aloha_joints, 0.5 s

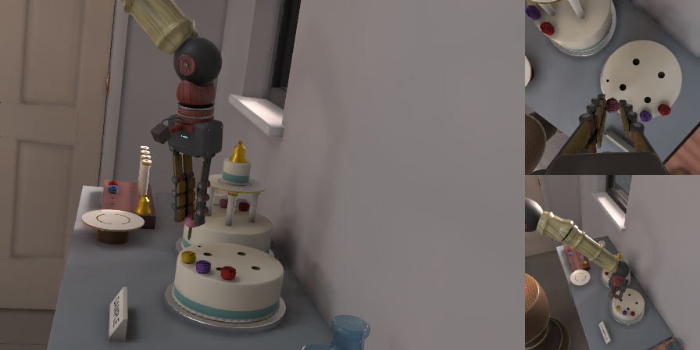R joints 50 17 26 86 10 49 -76, 451 -448 168, 13 6 -99, 32 -95 -1, 25. Torso joints 248. Base. Camera -106 -1398 509, 58 78 -22, 81 -56 15
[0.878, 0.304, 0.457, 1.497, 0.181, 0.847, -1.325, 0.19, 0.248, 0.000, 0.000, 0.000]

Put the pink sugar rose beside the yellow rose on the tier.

[0.877, 0.313, 0.468, 1.497, 0.177, 0.817, -1.329, 0.15, 0.248, 0.000, 0.000, 0.000]
